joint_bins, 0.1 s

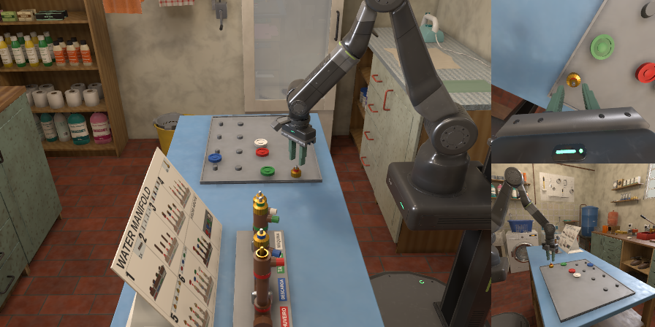R joints 8 38 102 0 40 -45, 468 -120 72, 0 0 -100, 61 -79 0, 34. Torso joints 496. Base. Camera 602 1077 791, 2 -85 -52, -100 -1 -3

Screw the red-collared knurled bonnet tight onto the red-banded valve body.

128 131 128 128 124 128 80 128 128 128 128
